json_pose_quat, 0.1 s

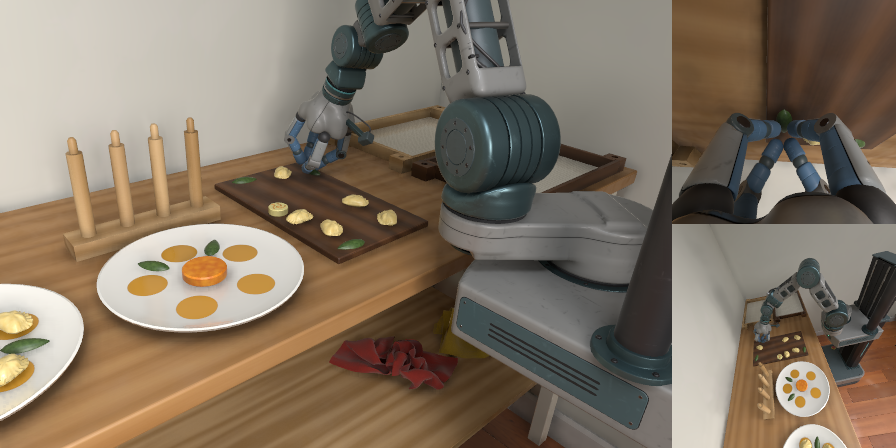R 637 25 39, 43 4 -90, 56 77 30, 13, tips 0 -19 156, 19 0 157, 0 13 154, -15 0 154. Base. Camera -176 720 435, 64 -62 -45, -68 -73 4
{"arm": {"position": [0.637, 0.025, 0.039], "rotation": [0.202, 0.324, 0.919, 0.094], "gripper": 0.013, "thumb": [0.000, -0.019, 0.156], "index": [0.019, 0.000, 0.157], "middle": [0.000, 0.013, 0.154], "ring": [-0.015, 0.000, 0.154]}, "base": [0.000, 0.000, 0.000]}

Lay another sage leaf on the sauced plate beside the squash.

{"arm": {"position": [0.637, 0.025, 0.045], "gripper": 0.010, "thumb": [0.000, -0.017, 0.155], "index": [0.014, 0.000, 0.154], "middle": [0.000, 0.012, 0.154], "ring": [-0.014, 0.000, 0.154]}}
